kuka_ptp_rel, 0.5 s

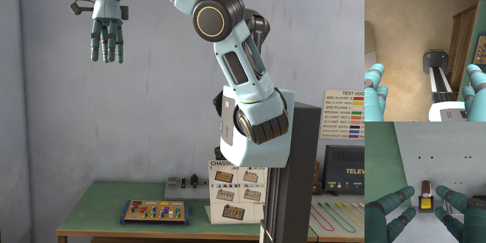R joints -49 28 51 69 43 -44 -52, 1 -726 73, -1 -41 -91, 100 -3 0, 29, tips 18 -22 131, 19 23 131, -19 22 131, -19 -22 131. L joints 155 14 -140 56 -28 110 -65, 460 181 730, 0 0 -100, 0 -100 0, 112, tips 19 66 131, 19 -66 131, -19 -66 131, -19 66 131. Torso joints 857. Base. Camera 308 956 702, -5 -98 -17, -100 4 3

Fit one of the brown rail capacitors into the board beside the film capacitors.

R: PTP_REL {A1 7.65, A2 5.91, A3 -2.81, A4 -15.81, A5 4.89, A6 4.50, A7 -8.62}
L: PTP_REL {A1 0.10, A2 0.22, A3 -0.05, A4 0.19, A5 -0.06, A6 -0.05, A7 -0.07}
